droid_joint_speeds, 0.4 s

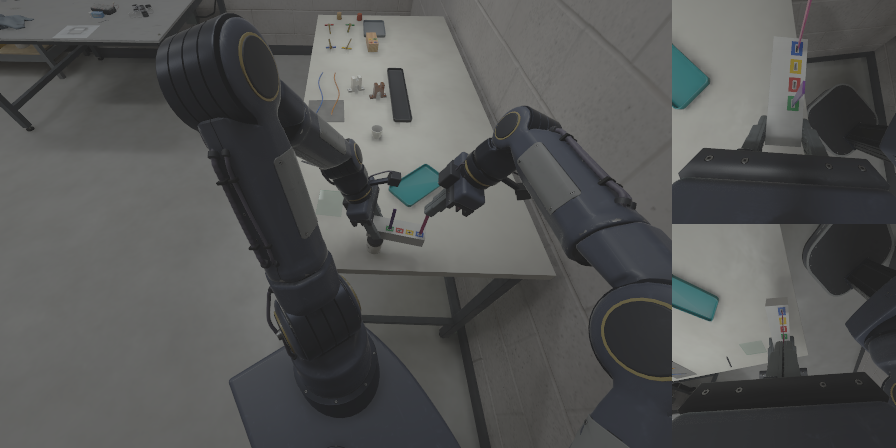R joints -47 65 8 49 3 80 -82, 381 280 230, -28 26 -92, -70 -71 1, 0. L joints 90 8 46 126 9 35 80, 313 361 118, 30 -31 -90, -71 -70 0, 45. Torso joints 536. Camera 10 64 719, 30 49 -82, 85 -52 0

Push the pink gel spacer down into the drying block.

[0.01, 0.01, 0.00, 0.01, 0.00, -0.02, -0.01, 1.00, 0.00, 0.00, 0.00, 0.00, 0.00, 0.00, 0.00, 0.68, 0.000]
